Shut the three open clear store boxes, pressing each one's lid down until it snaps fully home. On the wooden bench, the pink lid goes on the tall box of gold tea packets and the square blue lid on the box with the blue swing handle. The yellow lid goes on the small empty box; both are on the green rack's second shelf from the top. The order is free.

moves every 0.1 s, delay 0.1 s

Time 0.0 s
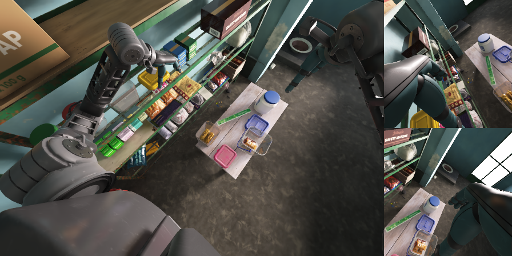C569 R578576318500600500565500576096t515488623i521606624m504606625r487607622e591559217 L474608347500600501435501424096t515512623i521394624m504394625r487393622e392616301 E541569

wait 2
R497501501501500502500
R494503503502500505500
R489506504504501509500
R485507506505501512500e502507498
R480508507506502516500e503507496
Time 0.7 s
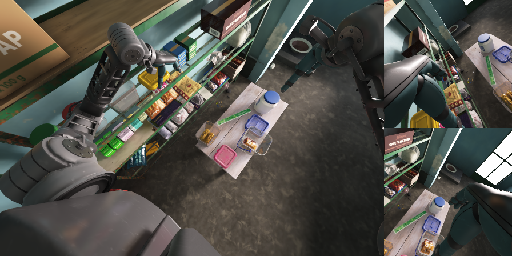C569 R575577319493600503565502576096t515488623i521606624m504606625r487607622e591561217 L474608347500600501435501424096t515512623i521394624m504394625r487393622e392616301 E541569

R476508508507503520500e503507497
R471507508508504524500e503511497
R468504508509505528500e504515496
R465502508508506532500e504517494
R463497507508507536500e504517494
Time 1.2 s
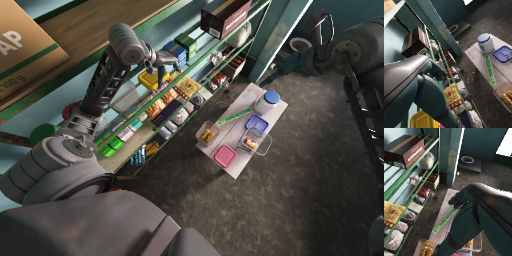C569 R559580323454587518566519573096t515488623i521606624m504606625r487607622e592565215 L474608347500600501435501424096t515512623i521394624m504394625r487393622e392616301 E541569

R462492506506509540500e503520494
R464488504504510544500e503522493
R466480502503511548500e504522490
R471475500501512551500e504522489
R477470498498512554500e503523489
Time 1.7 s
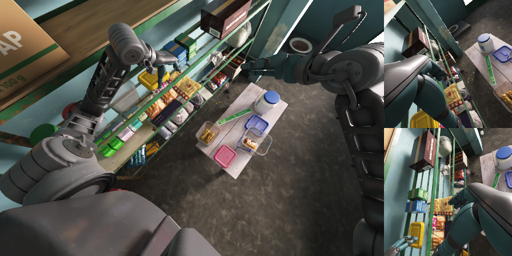C569 R540571326412533535548558566096t515488623i521606624m504606625r487607622e594575212 L474608347500600501435501424096t515512623i521394624m504394625r487393622e392616301 E541569

R485466497495512557500e503523487
R494464496492511560500e502523487
R504464495489510563500e501524486
R514465494487508566500e501524484
R524468493487507568500e501523483
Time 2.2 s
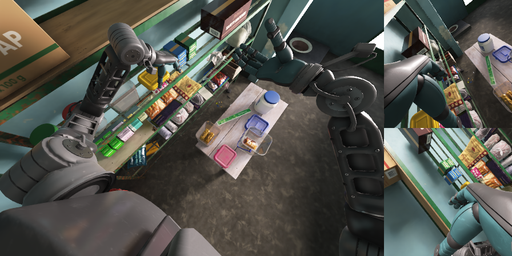C569 R537551325432451554481584551096t515488623i521606624m504606625r487607622e595586206 L474608347500600501435501424096t515512623i521394624m504394625r487393622e392617301 E541569

R534472493487506568500e500523483
R541479493488505567500e499522484
R545487494490505564500
R548497494491505561500
R550507494491506559500
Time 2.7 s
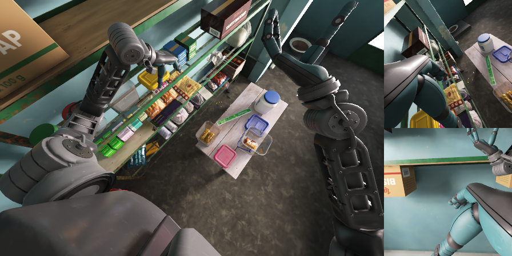C569 R556539323506429570417535543096t515488623i521606624m504606625r487607622e596596197 L474608347500600501435501424096t515512623i521394624m504394625r487393622e392616301 E541569

R549519493491507557500
R546529491490507556500
R542539489490508555500e497513486
R538546487490509554500e498511486
R531551484490510551500e497511487
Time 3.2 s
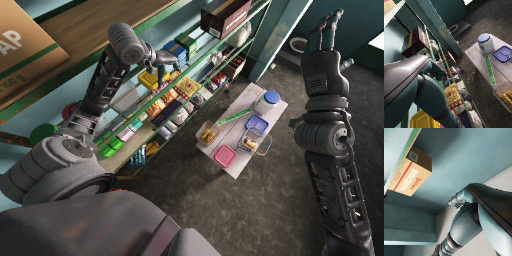C569 R584554318567489574432452555096t515488623i521606624m504606625r487607622e595604190 L474608347500600501435501424096t515512623i521394624m504394625r487393622e392617301 E541569

R523556481489511549500e497511487
R516558478489512546500e498509487
R510558476489512543500e498508488
R504557473488513539500e497509488
R499554470487513536500e497508489
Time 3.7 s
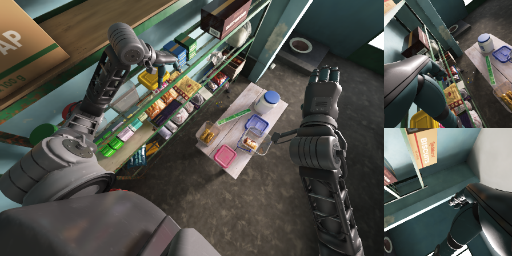C569 R593585307560557556495432573096t515488623i521606624m504606625r487607622e594609183 L474608347500600501435501424096t515512623i521394624m504394625r487393622e392616301 E541569

R495550469487514533500e498506490
R492546469487514529500e498505491
R489541469487513525500e498505491
R488536469488512522500e498505492
R488530470489511519500e498504492
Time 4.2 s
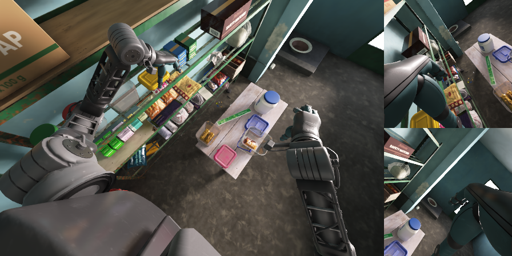C569 R588610291531591529542460581096t515488623i521606624m504606625r487607622e592612178 L474608347500600501435501424096t515512623i521394624m504394625r487393622e392616301 E541569

R489525473489510516500e498503494
R489521476490509514500e498503495
R491518478491507511500e499503496
R492513482493506509500e500502496
R494510486494505506500
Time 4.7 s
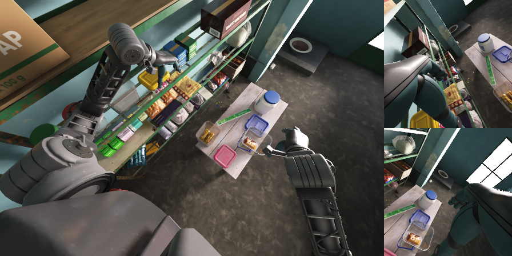C569 R582622277510599510562486577096t515488623i521606624m504606625r487607622e591614174 L474608347500600501435501424096t515512623i521394624m504394625r487393622e392616301 E541569

R496506491496503504500
R498503495498501502500
hold
R500500500
hold
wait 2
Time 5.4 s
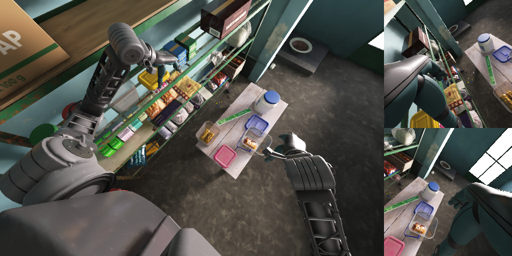C569 R580624274505600505565493576096t515488623i521606624m504606625r487607622e591615173 L474608347500600501435501424096t515512623i521394624m504394625r487393622e392616301 E541569

Le508508498
Le521518496
Le530525494
Le534525493
L501499500e535522492
Le535520492
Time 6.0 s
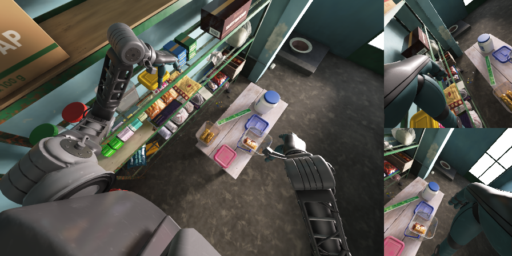C569 R580624274505600505565493576096t515488623i521606624m504606625r487607622e591615173 L474608347500600501435501424096t515512623i521394624m504394625r487393622e402625299 E541569

Le535518492
Le532515493
hold
hold
hold
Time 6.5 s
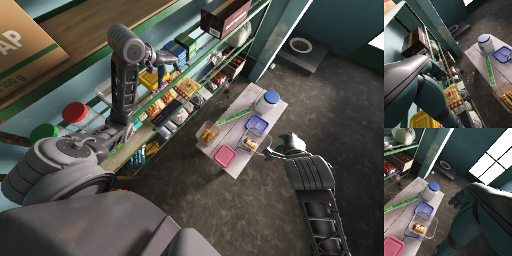C569 R580625274505600505565493576096t515488623i521606624m504606625r487607622e591615173 L474608347501600500435501424096t515512623i521394624m504394625r487393622e418633295 E541569

hold
hold
B501500495
B503500481
B506500462
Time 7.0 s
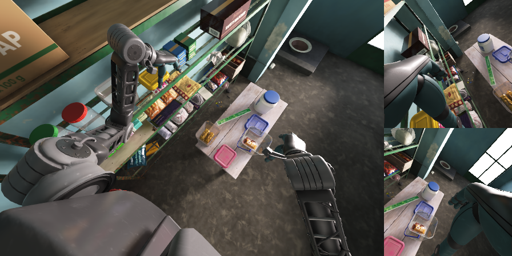C569 R580625274505600505565493576096t515488623i521606624m504606625r487607622e591615174 L474608347500600501435501424096t515512623i521394624m504394625r487393622e417633295 E541569

B508500445
B510501435
B510501432
B510501436
B508501447
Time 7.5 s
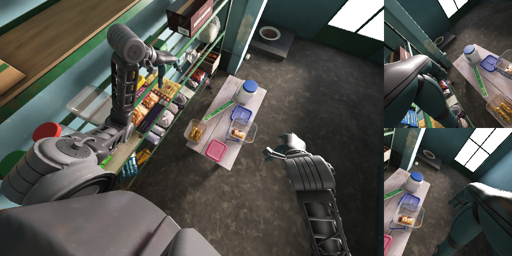C569 R580625274505600506565493576096t515488623i521606624m504606625r487607622e591615175 L474608347500600501435500424096t515512623i521394624m504394625r487393622e415633294 E541569

B505501464
B502501483
hold
hold
hold
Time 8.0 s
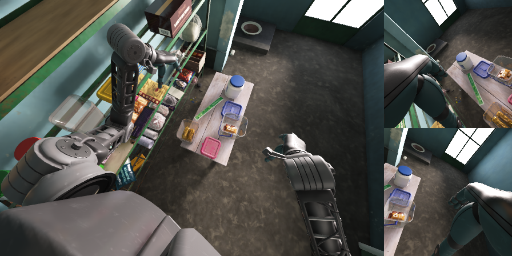C569 R580625274505600506565493576096t515488623i521606624m504606625r487607622e591615173 L474608347500600501435500424096t515512623i521394624m504394625r487393622e418633296 E541569

hold
hold
hold
hold
R500503500 L500503500
R500507500e500507500 L500507500e500507500
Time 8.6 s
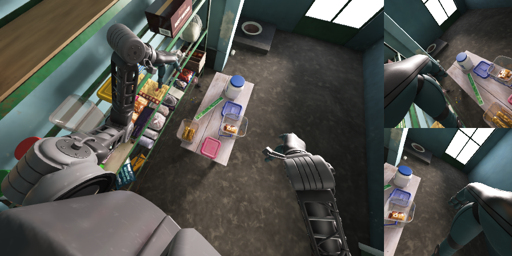C569 R580625274505600505565493576096t515488623i521606624m504606625r487607622e591615173 L474608347500600501435501424096t515512623i521394624m504394625r487393622e418633295 E541569

R500513500e500513500 L500512500e500513501
R500517500e500519501 L500517500e501519502
R500521500e500521500 L500521500e500521500
R500526500e499524498 L500527500e499524497
R500528500e499524498 L500527500e498524496
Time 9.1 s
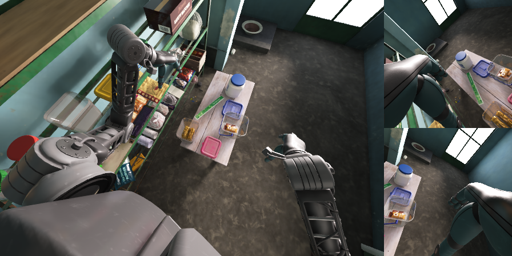C569 R580625274505600505565493576096t515488623i521606624m504606625r487607622e591615173 L474608347500600501435501424096t515512623i521394624m504394625r487393622e417633295 E541569

R500525500e500523499 L500525500e499523498
R500524500e500523499 L500523500e499523499
R500521500e500522500 L500521500e500522501
R500522499e500522500 L500522500e500522500
R500522500e500522500 L500522500e500522500
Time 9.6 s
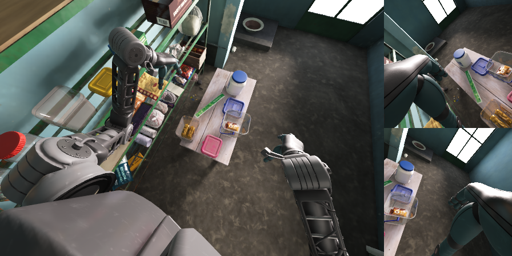C569 R580627274505600505565493576096t515488623i521606624m504606625r487607622e591615172 L474610347500600501435501424096t515512623i521394624m504394625r487393622e417633294 E541569

R500522500e500522500 L500522500e500522500
R500521500e500522501 L500521500e501521501
R500521500e500522500 L500522500e500522500
R500521500e500522500 L500522500e500522501
R500522500e500522500 L500522500e500522500
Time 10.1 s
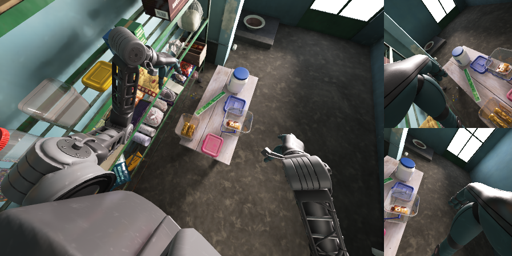C569 R580626274505600505565493576096t515488623i521606624m504606625r487607622e591616172 L474610347500600501435501424096t515512623i521394624m504394625r487393622e417635294 E541569

R500521500e500522500 L500520500e501521501
R500522500e500522500 L500521500e500522500
R500522500e500522500 L500522500e500522500
R500522500e500522500 L500522500e500522500
R500522500e500522500 L500522500e500522500
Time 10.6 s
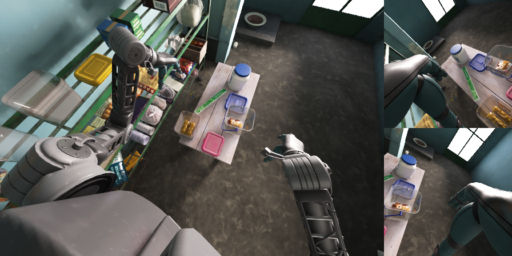C569 R580626274505600505565493576096t515488623i521606624m504606625r487607622e591615172 L474610347500600501435501424096t515512623i521394624m504394625r487393622e417633294 E541569

R500522500e500522500 L500522500e500522500
R500521500e500522500 L500522500e500522500
R500521500e500521500 L500521500e500522500
R500521500e500521500 L500521500e500521500
R500519500e501520501 L500519500e501520502
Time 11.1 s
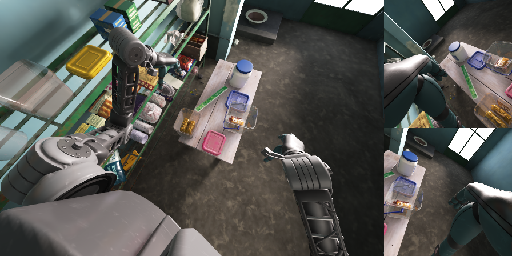C569 R580626274505600505565493576096t515488623i521606624m504606625r487607622e591615173 L474610347500600501435501424096t515512623i521394624m504394625r487393622e417633294 E541569

R500515500e502519503 L500515500e503519506
R500509500e501513502 L500509500e502513505
hold
hold
hold
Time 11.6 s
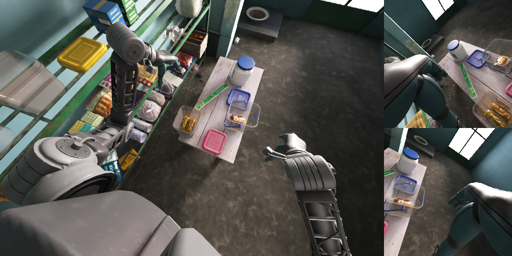C569 R580624274505600506565493576096t515488623i521606624m504606625r487607622e591614173 L474607347500600501435501424096t515512623i521394624m504394625r487393622e418632296 E541569

hold
hold
R500501500 L500501500
R500504500e500503500 L500503500e500503500
R500508500e500508500 L500508500e500508500
R500513500e500514500 L500513500e500513500
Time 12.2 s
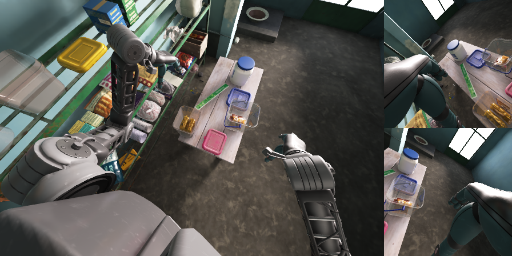C569 R580625274505600505565493576096t515488623i521606624m504606625r487607622e591614173 L474608347500600501435501424096t515512623i521394624m504394625r487393622e418632295 E541569

R500518500e500518500 L500518500e500518500
R500523500e500522499 L500523500e500522499
R500527500e499524498 L500527500e499525497
R500527500e499524498 L500528500e498525496
R500525500e500523499 L500525500e499523498
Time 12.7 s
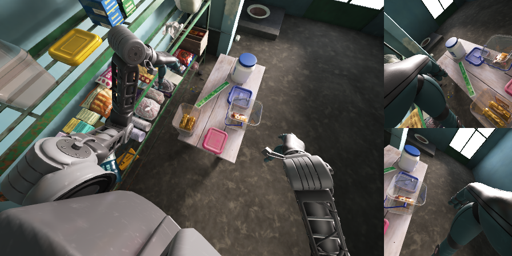C569 R580626274505600505565493576096t515488623i521606624m504606625r487607622e591614173 L474609347500600500435500424096t515512623i521394624m504394625r487393622e417632295 E541569

R500523500e500523500 L500522500e500523500
R500522500e500523500 L500521500e500522501
R500522500e500523500 L500522500e500522500
R500523500e500522500 L500524500e500523499
R500522500e500522500 L500523500e500523500
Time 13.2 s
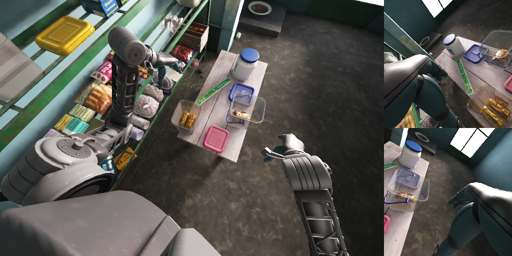C569 R580626274505600505565493576096t515488623i521606624m504606625r487607622e591615173 L474609347500600501435501424096t515512623i521394624m504394625r487393622e417633294 E541569

R500523500e500523500 L500523500e500523500
R500523500e500523500 L500523500e500523500
R500523500e500523500 L500522500e500523501
R500522500e500523500 L500522500e500522501
R500522500e500523500 L500522500e500522500
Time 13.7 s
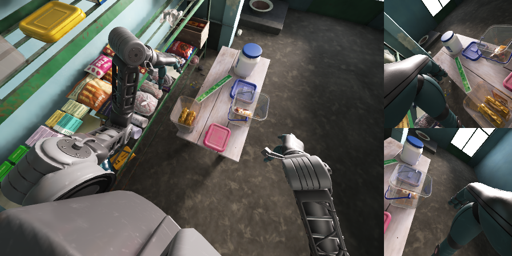C569 R580626274505600505565493576096t515488623i521606624m504606625r487607622e591614173 L474609347500600501435501424096t515512623i521394624m504394625r487393622e417632294 E541569

R500523500e500522500 L500523500e500523499
R500523500e500522500 L500523500e500523500
R500523500e500523500 L500523500e500523500
R500523500e500523500 L500523500e500523500
R500522500e500523500 L500522500e500522501
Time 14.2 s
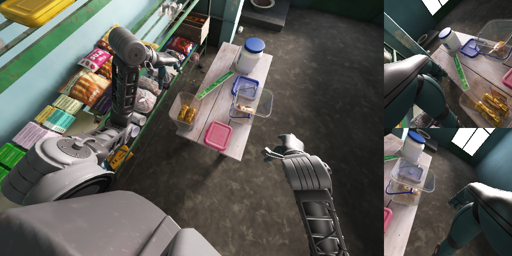C569 R580626274505600505565493576096t515488623i521606624m504606625r487607622e591615173 L474610347500600501435501424096t515512623i521394624m504394625r487393622e417633294 E541569

R500522500e500523500 L500522500e500522501
R500522500e500523500 L500522500e500522500
R500521500e500522501 L500520500e501522501
R500516500e501520502 L500516500e503520505
R500510500e501515502 L500511500e502514505
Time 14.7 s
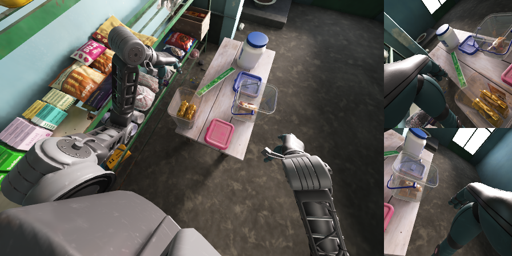C569 R580626274505600505565493576096t515488623i521606624m504606625r487607622e591614173 L474609347500600501435501424096t515512623i521394624m504394625r487393622e417632294 E541569

R500505500
hold
R500501500 L500501500
hold
hold
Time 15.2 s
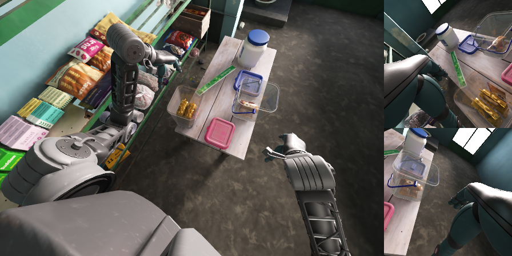C569 R580624274505600505565493576096t515488623i521606624m504606625r487607622e591615173 L474608347500600501435501424096t515512623i521394624m504394625r487393622e418633296 E541569

hold
E495500
E474500
E442500
E408500
E383500
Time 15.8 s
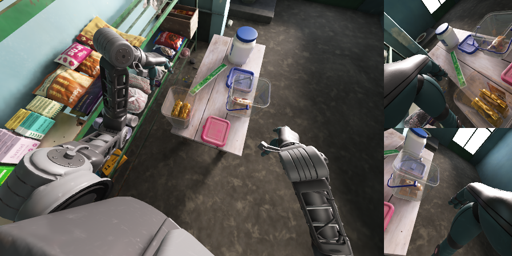C569 R575625283504600506555493583096t515488623i521606624m504606625r487607622e597615185 L460608343500600501444501417096t515512623i521394624m504394625r487393622e410633285 E534569

E376500
E388500
E418500
hold
hold
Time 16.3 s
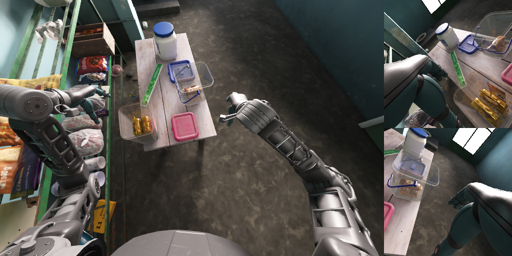C569 R539625314501600507507493599096t515488623i521606624m504606625r487607622e608615240 L410608310500600501493501400096t515512623i521394624m504394625r487393622e396633235 E504569

hold
hold
hold
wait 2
R498502501500499500500t500511501i500489501m500488500r500488500 L506504502500499500500t500489501i500511501m500512500r500512500e495499496
R495503503500498500500 L513508505501497500500e489496491
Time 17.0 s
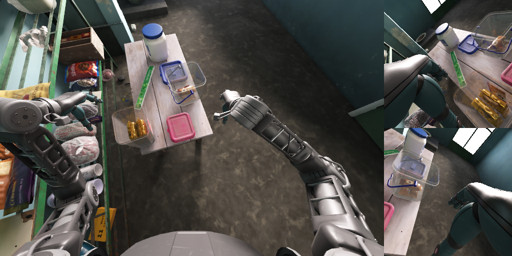C569 R533625317500600507499493600096t515488623i521605624m504606625r487606622e607615248 L405608303500600501501501400096t515512623i521395624m504394625r487393622e396633227 E500569

R490506507501496500500t500512501i500487500m500488500r500489500 L525516509502495501500t500486501i500513500m500512500r500511500e484494488
R486508510501494501500t500512500i500489500m500488500r500488500 L534522513502493501500t500488500i500511500m500512500r500512500e493498493
R484511511501493501500t500512500i500488500m500488500r500488500 L542527515502492501500t500488500i500512500m500512500r500512500
R484511512501493501500t500504500i500498500m500499500r500493500 L546527517503491501500t500497500i500503500m500501500r500507500
R484511513501493501500t501515499i500491499m500496499r500495500 L547528517503491501500t501485499i500509499m500503499r500505500
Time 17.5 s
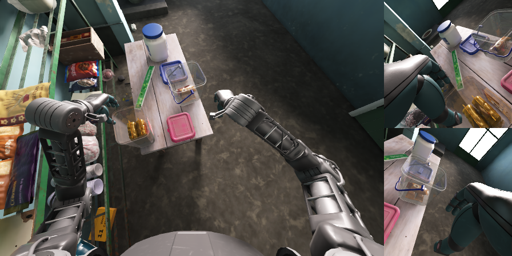C569 R527628321499600508491492599061t515508624i521584625m504585625r488585622e604616250 L420617309498600503511503401061t515491624i521416625m504415625r488415622e393632224 E500569

R482512512501492501500t500503500i500498500m500498500 L546528517503491501500t500497500i500502500m500502500
R482513512501492501500t501516498i500490499m500492499 L544529517503491502500t501484498i500510499m500508499
R483515512501493501500t499497500i500501500m500497500 L542530516503492502500t499504500i500499500m500503500e532512506
R485521511501495501500 L537534513503493501500e531513499
R486528510501496500500 L530539510502494500500e524511493
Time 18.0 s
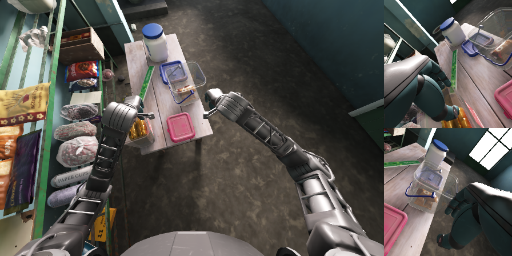C569 R518635328496600509478490597047t515518624i521579625m504581625r488582622e599618252 L442632318494600507526508404047t515482624i521422625m504419625r488418622e405637229 E500569

R487537508501497500500 L521545507501496500500e512509488
R487544507 L513548504501498500500
R488550507500499501500 L507551502
R489553507 L505553501
R490554507e487512494 L503555501
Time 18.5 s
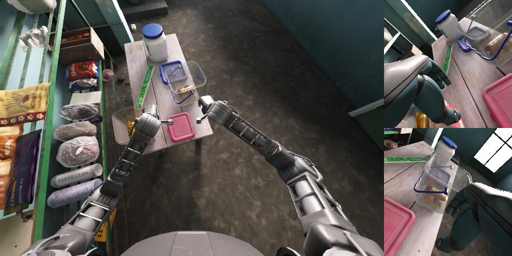C569 R512655332495599509475490596053t515513624i521581625m504581625r488582622e594623250 L450656321494599508532510406054t515488624i521419625m504419625r488418622e413642223 E500569

R490555506e485511495 L504555501
R490554507501500500500e483511496 L503554501
R490554507 L503554501
R490552507 L503553500
R491548506 L503548500
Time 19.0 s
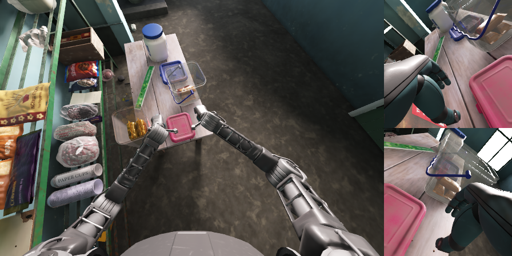C569 R507683336495599510475489596053t515513624i521581625m504581625r488582622e586629248 L452683321494599508531510406054t515488624i521419625m504419625r488418622e414644216 E500569

R494537504 L503536501e504501500
R496524503 L502523501
R498510502 L500510501
R499503501 L500503501
hold
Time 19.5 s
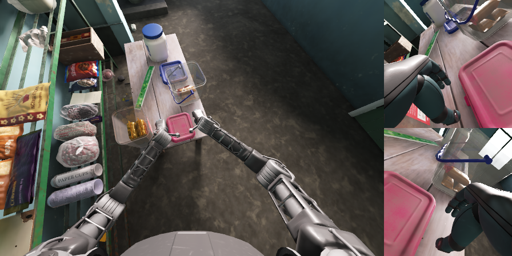C569 R504697338495599510475489596053t515513624i521581625m504581625r488582622e577632247 L453697322494599509531510406054t515488624i521419625m504419625r488418622e416644215 E500569

hold
hold
R500510501 L500510500
R499521501 L499520500
R498528500 L499527500
R497526499 L499526500
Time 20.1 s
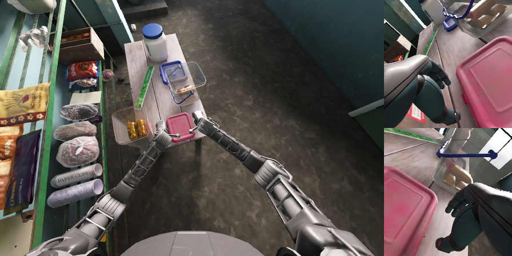C569 R504702338495599510475489596053t515513624i521581625m504581625r488582622e576633247 L452702322494599509532510406054t515488624i521419625m504419625r488418622e417645215 E500569

R497523499 L500523501
R496518499 L502518502
R494511499 L506510503
R492504498 L508503503
R492503497t502500500 L509503501t503499500
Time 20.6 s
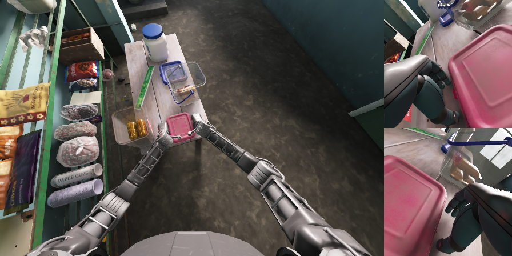C569 R502710338495599510475489596055t512511624i521581625m504581625r488582622e570634247 L453710323494599509531510406055t512489624i521419625m504419625r488418622e420645217 E500569

R492503496t504501500 L508502500
Rt505501501 Lt505499501i501499501
R495503496500499500500t505501501i502501501 Lt505499501
Rt505501501i502501501 Lt505499501
Rt506501501
Ri503501500 Lt505499500i503499500
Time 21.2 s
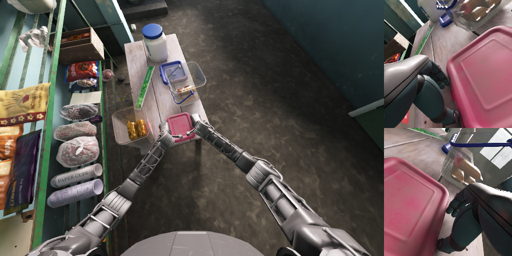C569 R501710338496599510475489596054t513512625i519581625m504581625r488582622e568634247 L455710324493599508532510406054t513488625i519419626m504419625r488418622e422645218 E500569

R496499496e503499502 L504498499t506499500
R496491496t506501500 L504490499
R496475497i504500501 L504474500i504500500
R495456498 L504456501e491498500
R494444500t504499500 L504445502t505500500e490497502
R494439500i503499500 L504440502e492497504
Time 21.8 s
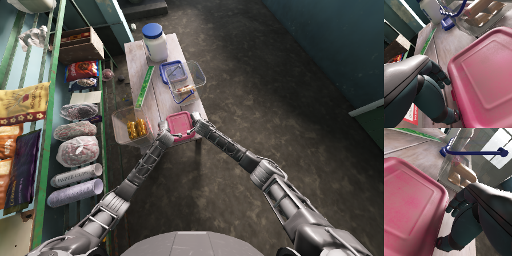C569 R501704337497599510475490596053t516514625i520582626m504581625r488582622e573633248 L455704323493599508532510406054t515487624i521418625m504419625r488418622e420645217 E500569

R494439499 L504439501e495497506
R494440498t503499500i503499500 L505439500t504500500e497497509
R494440498 L505439501i503500500e500497513
R494438498 L505439501e502497516
R494439498t503499499i503500499 L504440501e503496518
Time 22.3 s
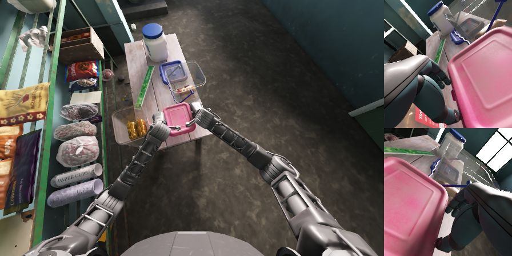C569 R501673337497599510475489596054t515513625i521581626m504581625r488582622e580628252 L454672323493599508532510406054t515488624i521419625m504419625r488418622e417643220 E500569

R492441497 L503442500e503495520
R487448495 L498448498
R480457493500498501500t503499500i504500500 L490457496501500499500
R470468490 L481470493t503499500
R461479487501497500500t503499501 L472482489501500499500
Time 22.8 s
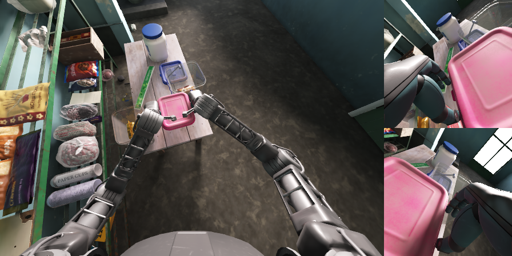C569 R499647337497599511475489596054t515512624i521581625m504581625r488582622e580623258 L452646322493599509533511406054t515488624i521419625m504419625r488418622e416641227 E500569

R453489484e470497510 L464492486501500499500
R448496483501497500500i503499501e467497509 L459498484501500499500
R447499483501496500500 L458501484501500498500
R448499483501496500500 L459502485502500498500
R455499485501497500500 L466502487502500499500
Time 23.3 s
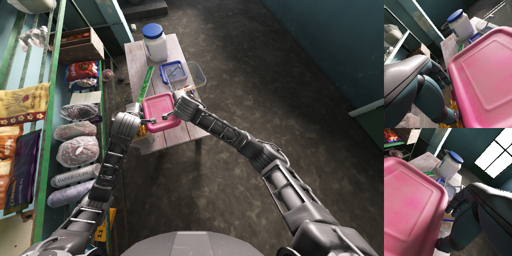C569 R482642332498599512474488596054t515512624i521581625m504581625r488582622e566621262 L435642317494599510535512407054t515488624i521419625m504419625r488418622e405640217 E500569

R466499488501497501500 L477501490501500499500
R479499492 L489500495
R489498495 L499500499
Ri504500500 Li503500501
Rt502500500 L504499500
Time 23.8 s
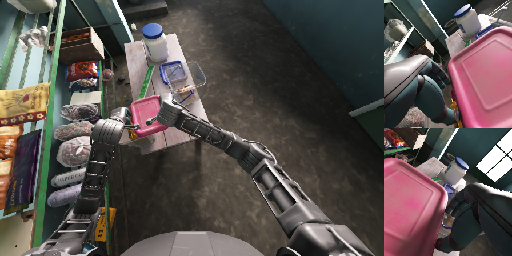C569 R467642328498599513472486595054t515512624i521581626m504581625r488582622e556621263 L421643312495599512537513408054t515488624i521419625m504419625r488418622e399639208 E500569

R494499496 Lt504499500
hold
Li503499500
Lt505499501
Le505503500
